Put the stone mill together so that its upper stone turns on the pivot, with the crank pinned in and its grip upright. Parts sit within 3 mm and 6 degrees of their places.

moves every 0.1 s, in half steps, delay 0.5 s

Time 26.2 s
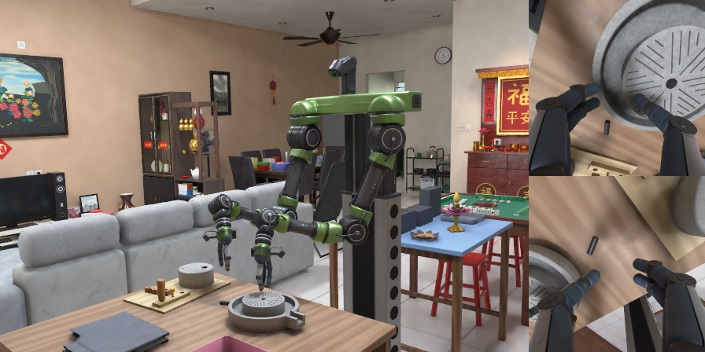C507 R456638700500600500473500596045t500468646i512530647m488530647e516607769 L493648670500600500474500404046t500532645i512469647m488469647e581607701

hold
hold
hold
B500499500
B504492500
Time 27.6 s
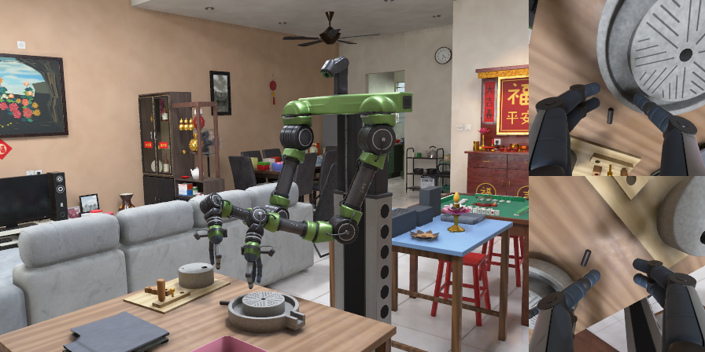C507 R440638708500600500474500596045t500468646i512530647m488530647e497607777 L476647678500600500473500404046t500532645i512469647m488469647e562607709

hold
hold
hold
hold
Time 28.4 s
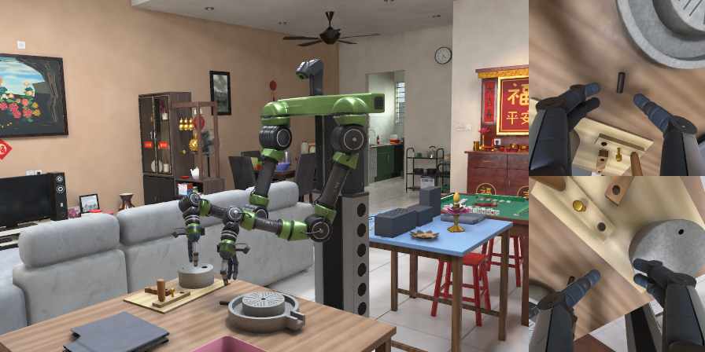C507 R423637716500600500474500597045t500468646i512530647m488530647e483607784 L460647686500600500473500404046t500532645i512469647m488469647e548607716

hold
hold
hold
L501506498
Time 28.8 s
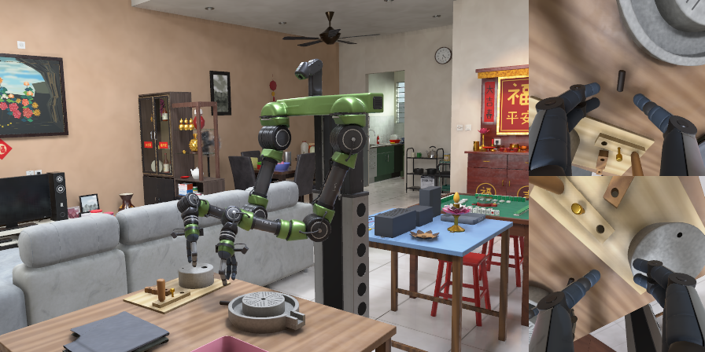C507 R422638717500600500474500597045t500468646i512530647m488530647e483607784 L458647686500600500473500404046t500532645i512469647m488469647e548607716

L501514496
L501528492
L499534489500502500500
L497534489
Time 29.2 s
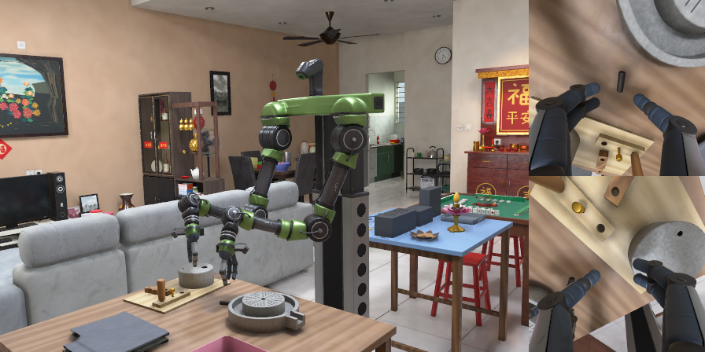C507 R422638716500600500474500597045t500468646i512530647m488530647e483607784 L459647686500600500473500404046t500532645i512469647m488469647e548607716

L496526492
L499516496
hold
hold
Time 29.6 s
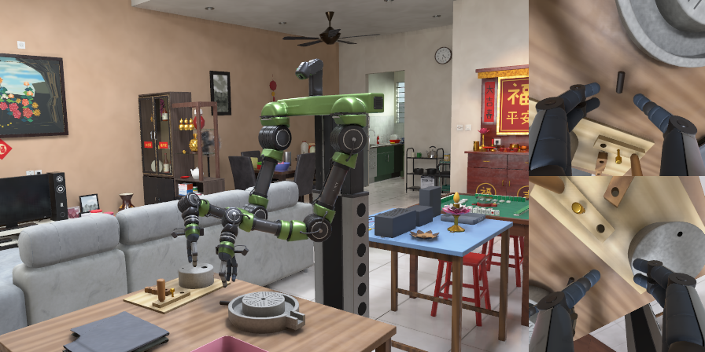C507 R422638716500600500474500597045t500468646i512530647m488530647e483607784 L459651685500600500473500404046t500532645i512469647m488469647e548607716

L502498501
hold
hold
hold
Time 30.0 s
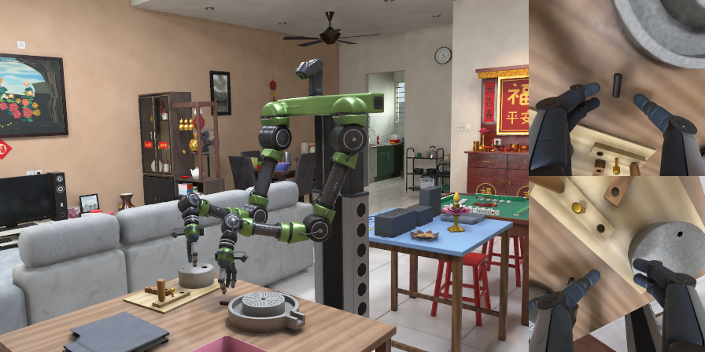C507 R422638716500600500474500597045t500468646i512530647m488530647e483607784 L458655684500600500472500404046t500532645i512469647m488469647e548607715

L502508501t500495500i500505500m500505500
L502520501
L502538501t500495500i500505500m500505500
L502548501t500496500i500505500m500505500
L502550501497500501500t500494499i500504499m500504499
L502544501t500498500i500502500m500502500
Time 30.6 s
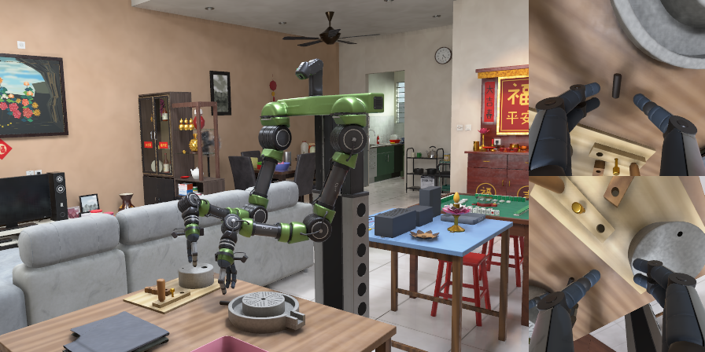C507 R422638716500600500474500597045t500468646i512530647m488530647e483607784 L458655684500600500472500404044t500531645i512470647m488470647e548607715

L502532501t500494498i500504499m500504499
L504522501500500500500t500501501i500500501m500500501
Lt500502501
L503504499
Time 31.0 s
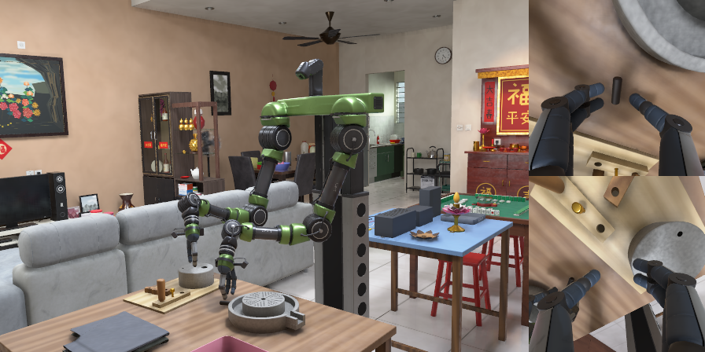C507 R422638716500600500474500597045t500468646i512530647m488530647e483607784 L458663684500600500472500404031t500524645i512476646m488476646e548607715

hold
hold
L502498501
hold
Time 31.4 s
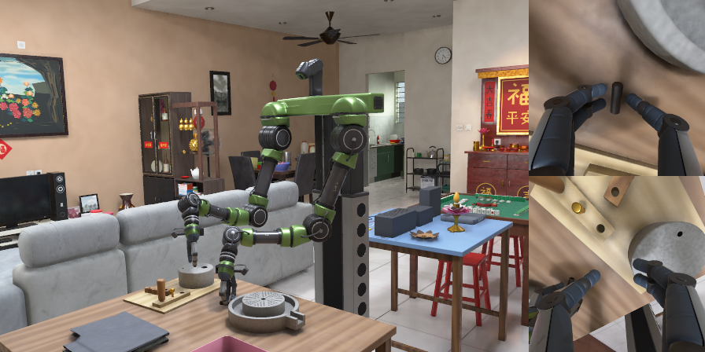C507 R422638716500600500474500597045t500468646i512530647m488530647e483607784 L458668684500600499472500404029t500523645i512477647m488477647e548607715

L502500501
L502502501
L502504501
L502506501
L502506501
L504504501
L502498501
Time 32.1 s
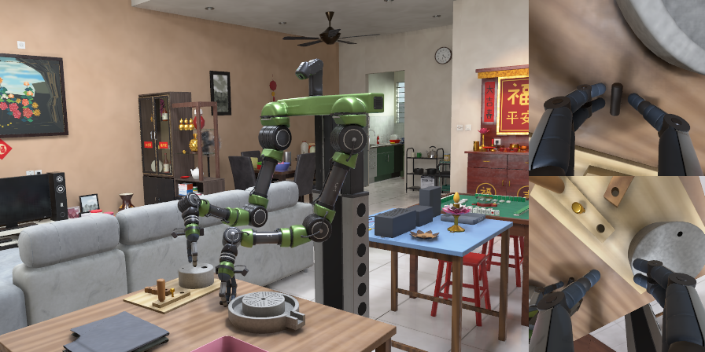C507 R422638716500600500474500597045t500468646i512530647m488530647e483607784 L458668684500600499472500404030t500524646i512477647m488477647e548607715

hold
hold
hold
hold
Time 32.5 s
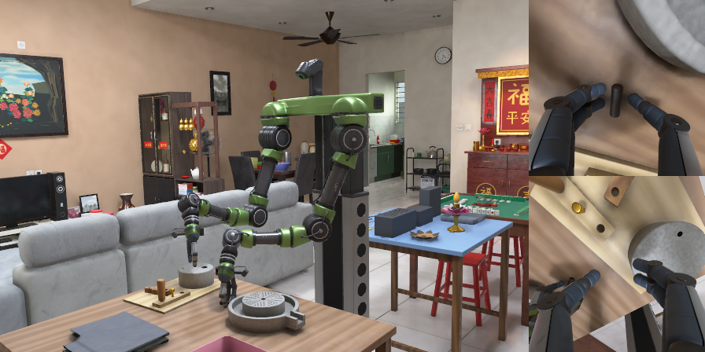C507 R422638716500600500474500597045t500468646i512530647m488530647e483607784 L458669684500600500472500404030t500524646i512477647m488477647e548607715

hold
Lt500495500i500506500m500506500
hold
Lt500495500i500506500m500506500
Lt500495500i500506500m500506500
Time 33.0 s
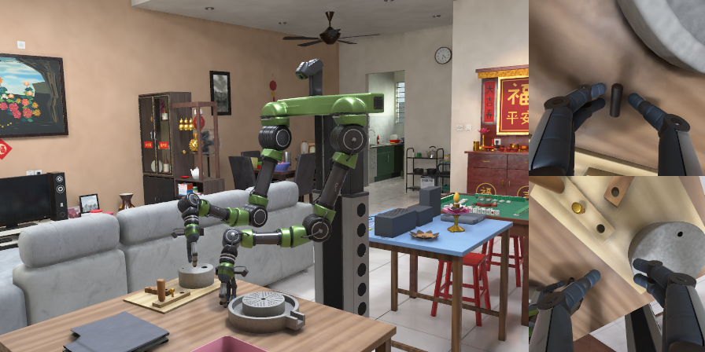C507 R422638716500600500474500597045t500468646i512530647m488530647e483607784 L458669684500600500472500404030t500524646i512477647m488477647e548607715

Lt500495500i500506500m500506500
Lt500495500i500506500m500506500
Lt500499500i500506500m500506500
Lt500496498i500503498m500503498
Lt500493497i500505497m500505497
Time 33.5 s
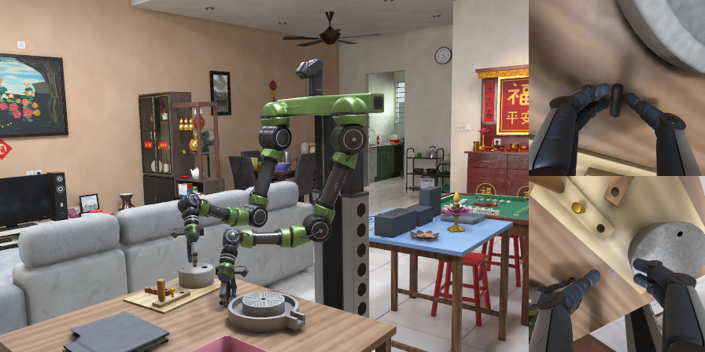C507 R422638716500600500474500597045t500468646i512530647m488530647e483607784 L458669684500600499472500404018t500518646i512484647m488484647e548607715

L502502501t500490496i500505497m500505497
L502500501t500491497
hold
Li500506498m500506498
hold
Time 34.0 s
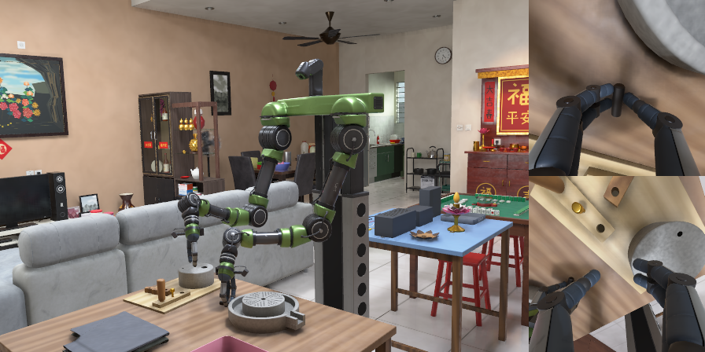C507 R422638716500600500474500597045t500468646i512530647m488530647e483607784 L458669684500600500472500404012t500517646i512487647m488487647e548607715

hold
L502500501
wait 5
L503494499
L504484499499502497500
L505470497496504492500
L511452491489508482500
L518436483481514468500
L532426473473520455500
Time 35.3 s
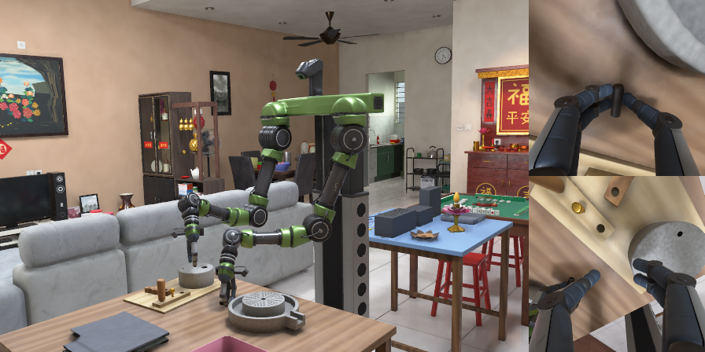C507 R422638716500600500474500597045t500468646i512530647m488530647e483607784 L458669684500600499472500404011t500515645i512487647m488487647e548607715

L542424463466522444500
L550428456461524439500
L556436451458522436500
L559444448456520437500
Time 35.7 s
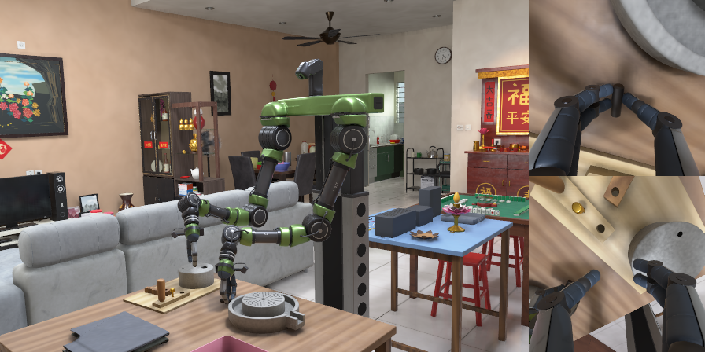C507 R422638716500600500474500597045t500468646i512530647m488530647e483607784 L460662682509599494467497406011t500515645i512487647m488487647e546606716

L562452447456520437500
L564460447456520437500
L564470445456520435500
L565482444456520435500
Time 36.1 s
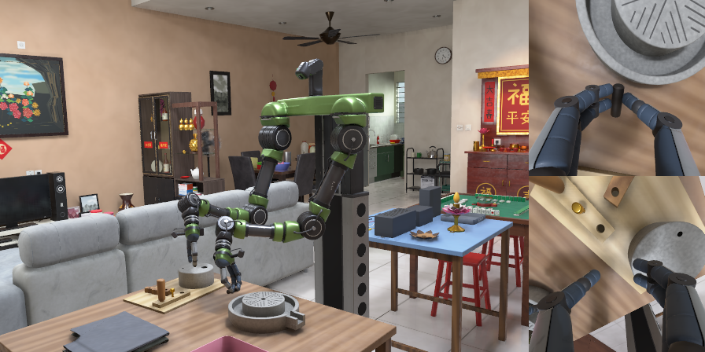C507 R422638716500600500474500597045t500468646i512530647m488530647e483607784 L467651675536589473454492411011t500515645i512487647m488487647e540604716

L565494444457520438500
L559508450460520443500
L551520460464518448500
L534524473473514461500
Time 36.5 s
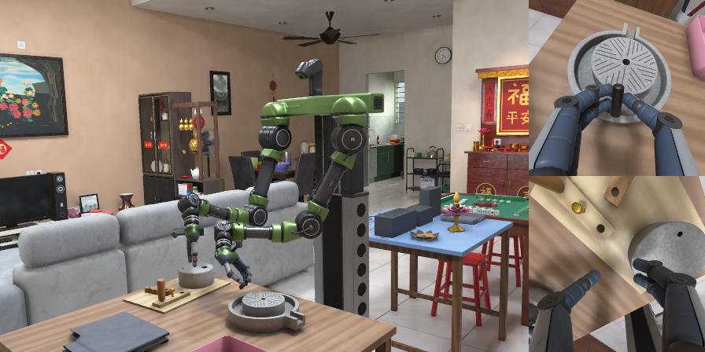C507 R422638716500600500474500597045t500468646i512530647m488530647e483607784 L478642665560560447440490420011t500515645i512487647m488487647e541604717

L522522484483510473500
L511512493492506487500
hold
L504500501
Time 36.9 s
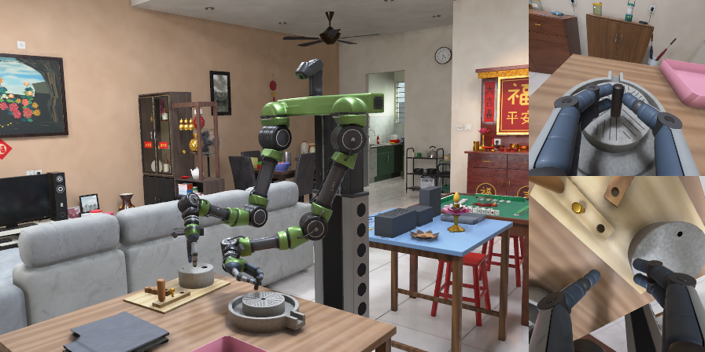C507 R422638716500600500474500597045t500468646i512530647m488530647e483607784 L488641656568520429429495430011t500515645i512487647m488487647e546607717

hold
hold
L502500501
L501502498
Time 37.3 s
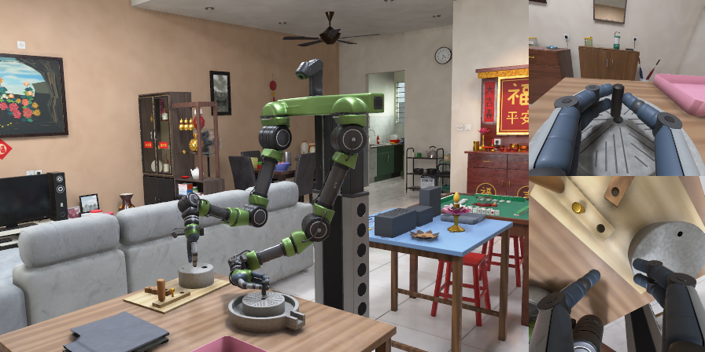C507 R422638716500600500474500597045t500468646i512530647m488530647e483607784 L492644653565501424424500435011t500515645i512487647m488487647e547607717

L499504496
L497506495498500499500
L497508495
L497508495497500501500
L499508497
L500510500
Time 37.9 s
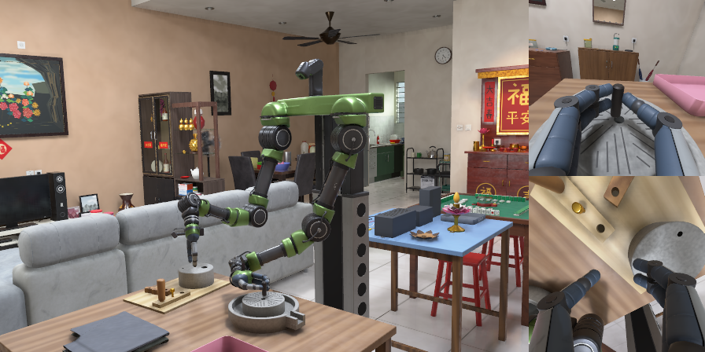C507 R422638716500600500474500597045t500468646i512530647m488530647e483607784 L492644652565501424424500435011t500515645i512487647m488487647e547607717

L502512501
L504512501
L502510501500500500500
L502508501
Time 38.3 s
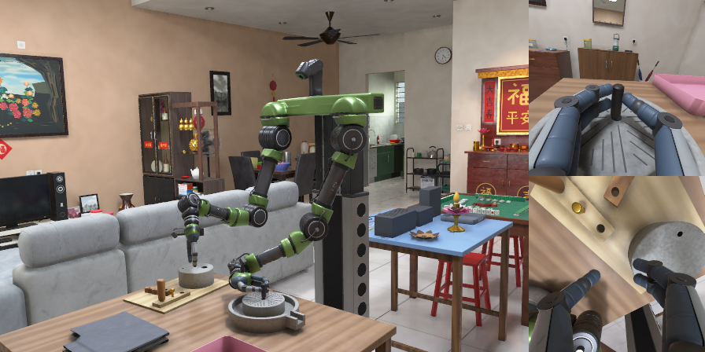C507 R422638716500600500474500597045t500468646i512530647m488530647e483607784 L491646651565500424424499435011t500515645i512487647m488487647e544606716

hold
hold
hold
L502500501t500494498i500505499m500505499
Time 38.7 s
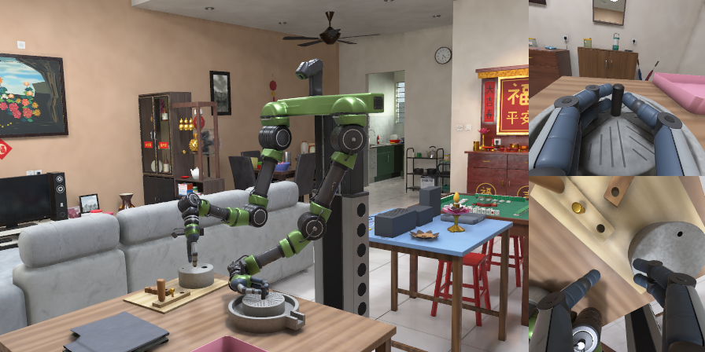C507 R422638716500600500474500597045t500468646i512530647m488530647e483607784 L491648651565500424424499435011t500515645i512487647m488487647e542605716

L501500503t500498499i500502499m500502499
L501498504t500501500i500499500m500499500
L499498504t500502500i500498500m500498500
L498496506t500503500i500497500m500497500
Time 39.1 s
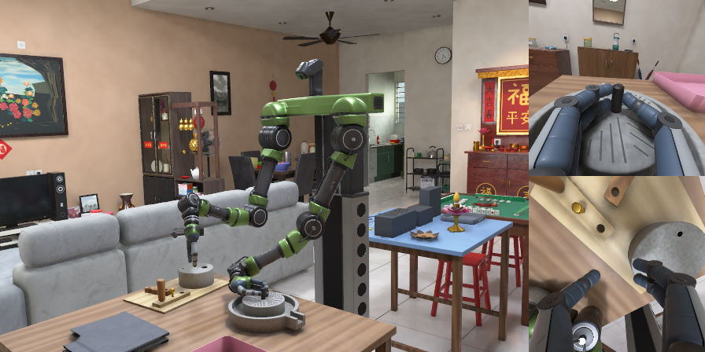C507 R422638716500600500474500597045t500468646i512530647m488530647e483607784 L491649651565500424424499435011t500515645i512487647m488487647e542604716

L495496509t500504500i500496500m500496500
L491492516t500511500i500488500m500488500
L485488520t500514500i500484500m500484500
L482486523
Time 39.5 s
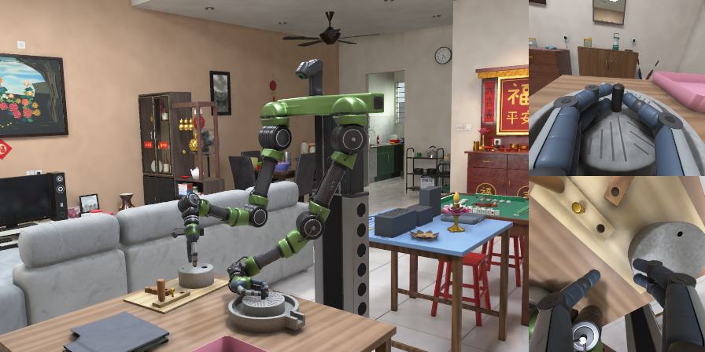C507 R422638716500600500474500597045t500468646i512530647m488530647e483607784 L491649652565500424424499435015t500517646i512485647m488485647e541604716

L482486523
L486488518
L491492514t500501500
hold
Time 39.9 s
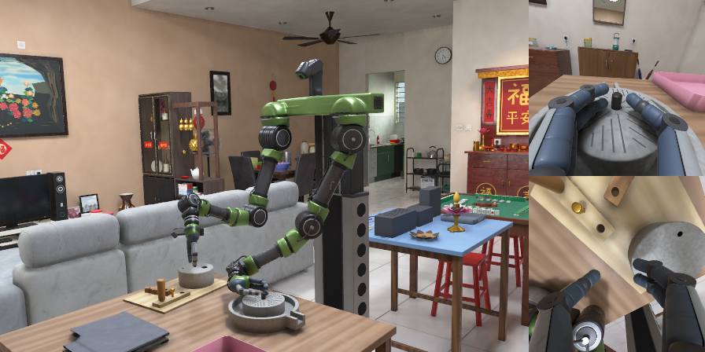C507 R422638716500600500474500597045t500468646i512530647m488530647e483607784 L489648654565500424424499435035t500527646i512475647m488475647e540604716

hold
hold
hold
R500496513494500504500t500498500i500503500m500503500 L502492501t500501500i500499500
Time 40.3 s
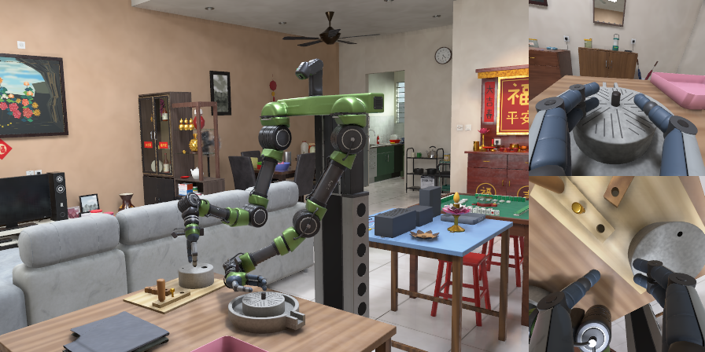C507 R422638716500600500474500597045t500468646i512530647m488530647e483607784 L486646657565500424424499435048t500533646i512468647m488468647e537602717

R498494527489498509500 L502486501
R493490554475496517500t500498500 L495476503504498508500t500501500
R491486579464494526500 L487472506510494516500
R493486605451492534500 L473470510519488532500
R497488619443490538500 L463474515527480545500
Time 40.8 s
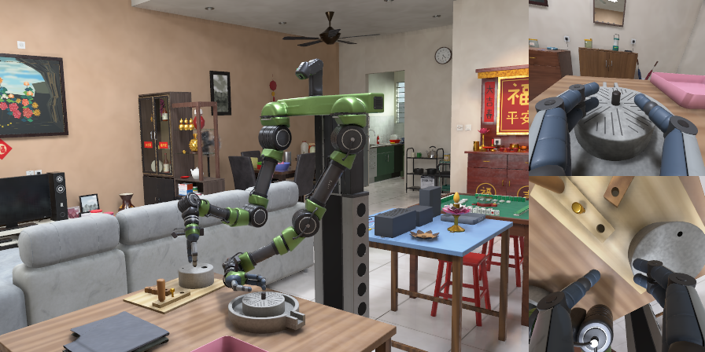C507 R422638717500600499474500597046t500468646i512531647m488531647e483607785 L485646658565500424424499435049t500533646i512468647m488468647e537602718

R500498628439488539500 L452480518534474557500
R504508630438486534500 L445486520536470564500
R507520620441486527500 L443490521537464567500
R507526606448488518500 L443492521537460567500
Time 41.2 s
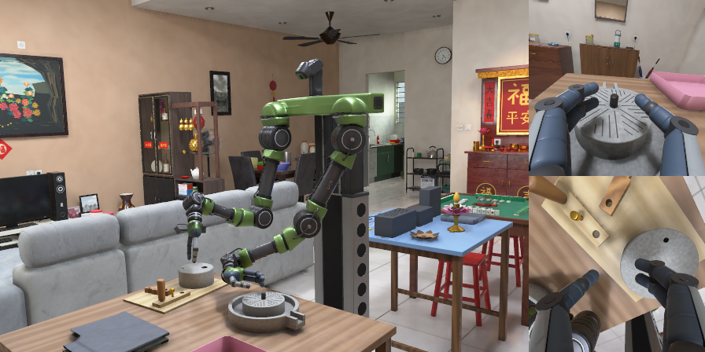C507 R420636728487597480470515594050t500466646i512533647m488533647e494611796 L483642659567510427426496432050t500534646i512467647m488468647e538603718

R505524580460492512500 L443492521536456564500
R505518554473494506500 L446492524534454562500
R505510529 L448492525534450562500
R504504512494498500500 L449494527533446559500
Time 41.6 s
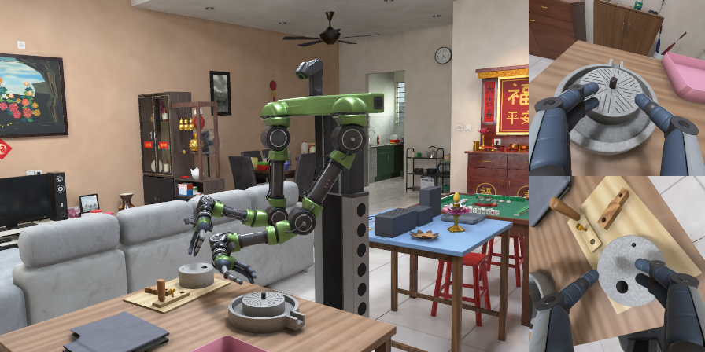C507 R420636750472579445457541581050t500466646i512533647m488533647e512613806 L474640663568548444442487419050t500534646i512467647m488468647e531599716

L451494528532442557500
L453496529531440552500
L454494531532436549500
L458496532532434544500
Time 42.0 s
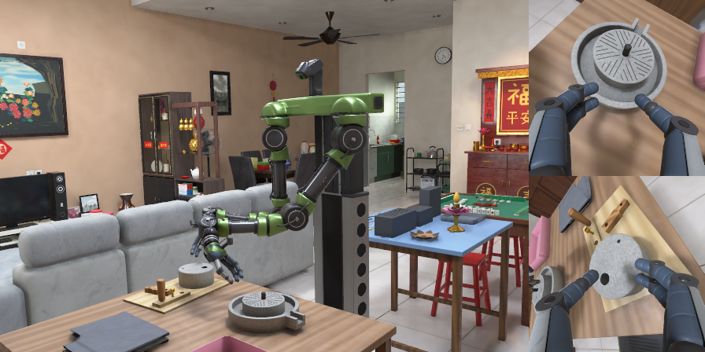C507 R420640760471565430452553569050t500466646i512533647m488533647e515613805 L464640667553581475472489405050t500534646i512467647m488468647e524594712

L459496535532432542500
L461498536532430538500
L462500538533428534500
L464500539532426530500
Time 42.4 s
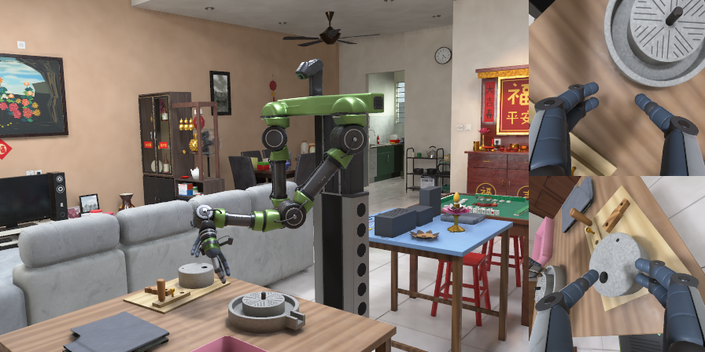C507 R420640761471564429452554569050t500466646i512533647m488533647e514613805 L454640673527596507509505400050t500534646i512467647m488468647e522591707

L467500542534424526500
L471500543535424520500
L473498544537424516500
L472498546538424513500
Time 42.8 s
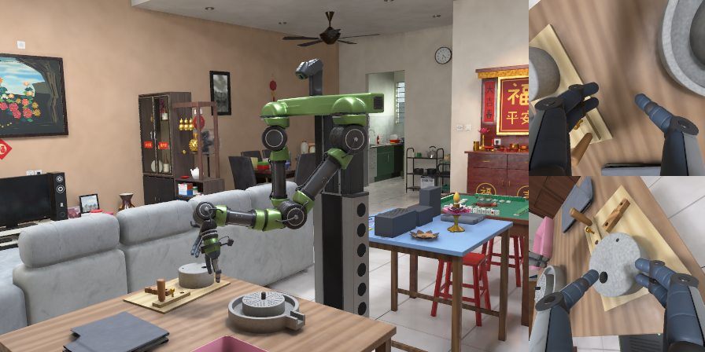C507 R420640761471564429452554569050t500466646i512533647m488533647e514613805 L446640680495595530544529415050t500534646i512467647m488468647e523591703

L474500546540424507500
L476500547541424503500
L481500546543426497500
L482500549544426494500
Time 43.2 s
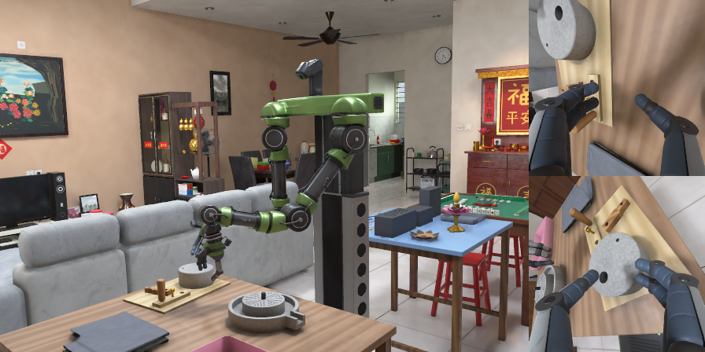C507 R420640761471564429452554569050t500466646i512533647m488533647e514613805 L439640688466585540570551450050t500534646i512467647m488468647e527594702

L484500549547428490500
L486498548549430487500
L488498549551434481500
L491498547554436478500
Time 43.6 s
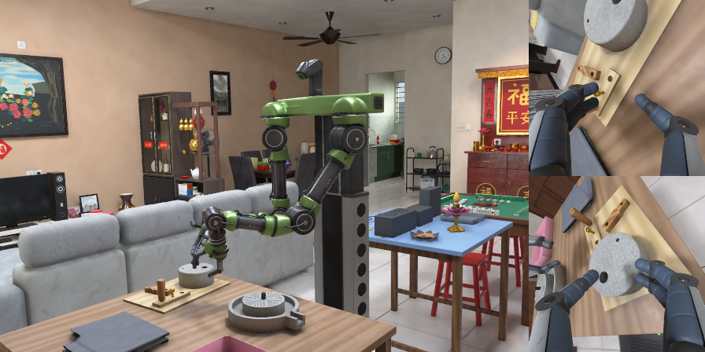C507 R420640761471564429452554569050t500466646i512533647m488533647e514613805 L434640696445574539580560499050t500534646i512467647m488468647e531597703

L493500548555440474500
L493500546558444471500
L493498546559450467500
L494498544563454464500
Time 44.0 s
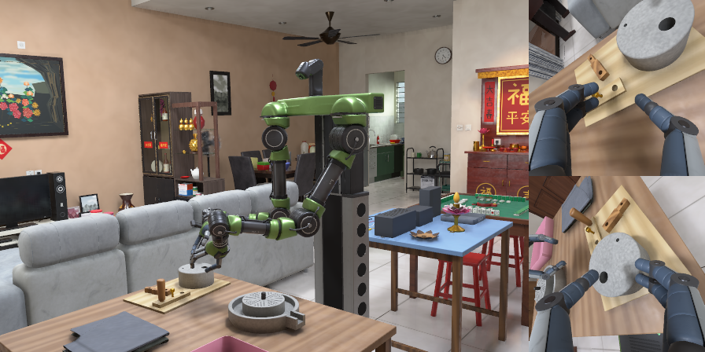C507 R420640761471564429452554569050t500466646i512533647m488533647e514613805 L430640705435569533574546549050t500534646i512467647m488468647e535600705

L496498543563458462500
L497498541566462461500
L498498537561470463500
L499498534556476466500
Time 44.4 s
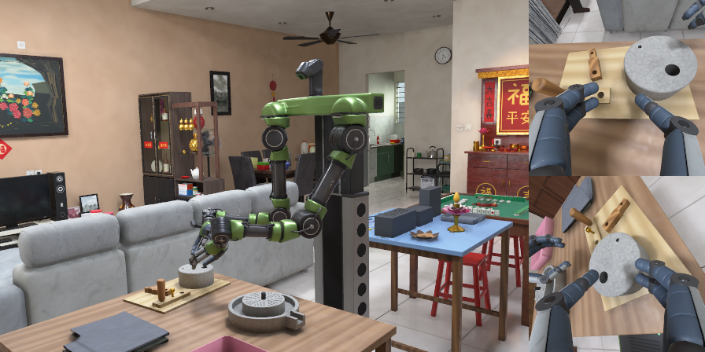C507 R420640761471564429452554569050t500466646i512533647m488533647e514613805 L428640714436569535553507584050t500534646i512467647m488468647e537601706

L500498525542484476500
L501498517528490484500
L503498509515494492500
L503498503
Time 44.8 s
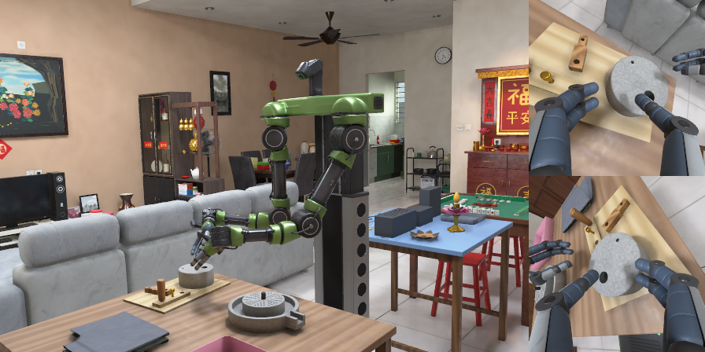C507 R420640761471564429452554569050t500466646i512533647m488533647e514613805 L427640721443568546533468589050t500534646i512467647m488468647e536600706

hold
hold
hold
R502506501 L502508501
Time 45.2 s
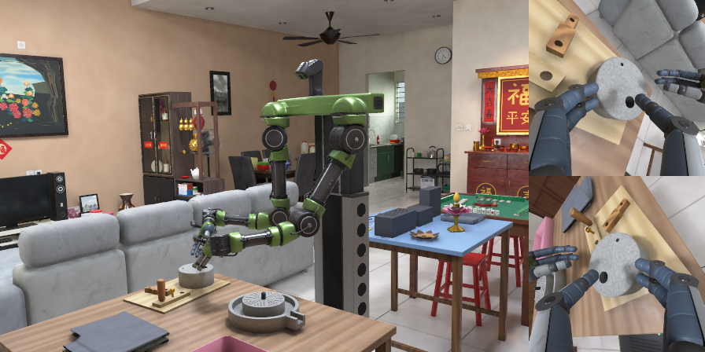C507 R420640761471564429452554569050t500466646i512533647m488533647e514613805 L427640725447565555521447582050t500534646i512467647m488468647e534599706

R500518500 L502520501500502500500
R500536500 L502538501
R500550500502500501500 L500552500
R501556498 L499558502
R501554496 L501554504
R504540489 L500540513
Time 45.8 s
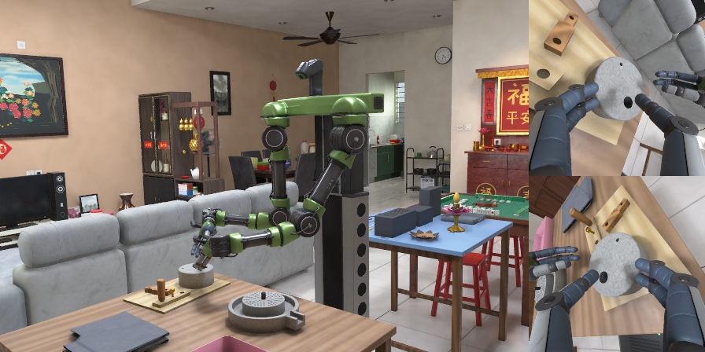C507 R420641761471564429452554569050t500466646i512533647m488533647e514613805 L427640725447564555520446582050t500534646i512467647m488468647e534599706

R506524481 L500524519500500500500
R508510475 L499510527
R509504472 L499502529
R510500470 L496500530
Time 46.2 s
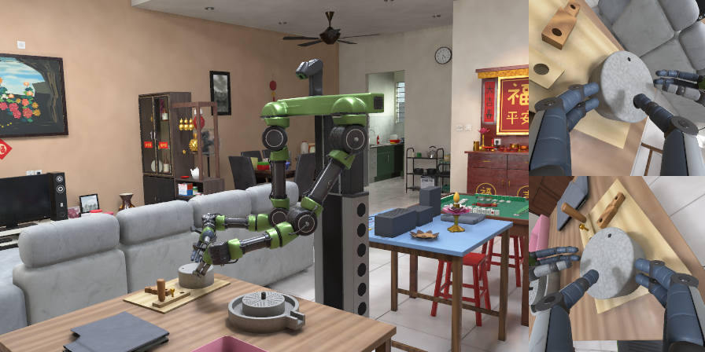C507 R420649761471564429451554569050t500466646i512533647m488533647e513613806 L427650725448564556521446582050t500534646i512467647m488468647e531597705

R511500468m500497500 L498500533
R508502469i500494500 L498504533i500505499m500506500
R507506473i500490499m500489500 L498506531i500509499m500510500
R506508477i500485499m500485500 Li500513499m500514500
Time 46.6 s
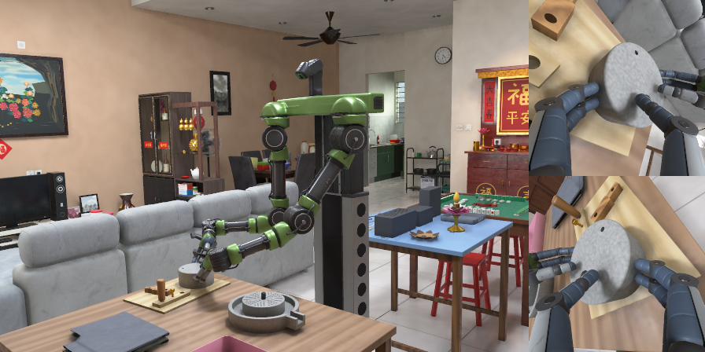C507 R420654757471565430452553569051t500466646i512534647m488534647e514613806 L426654728447564556521446582051t500534646i512466647m488466647e529596706

Ri500482499m500481500 L500508525i500516499m500517500
Ri500479499m500478499 Li500519499m500520499
Ri500477499m500476499 Li500521499m500522499
Ri500475499m500474499 Li500523499m500524499
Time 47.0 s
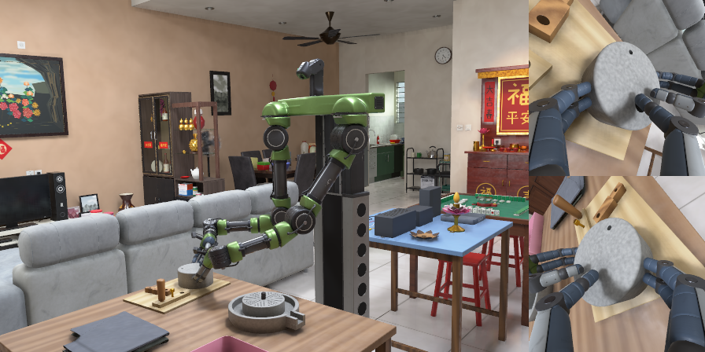C507 R421653755469566431452551571061t500466646i512544647m488545646e515613806 L425653730446565553519448583061t500534646i512457647m488456646e530597707

Ri500473498m500472498 Li500524498m500526498
Ri500472497m500471497 Li500526498m500528498
Ri500471497m500469497 Li500528497m500530497
Ri500470496m500468496 Li500529497m500531497
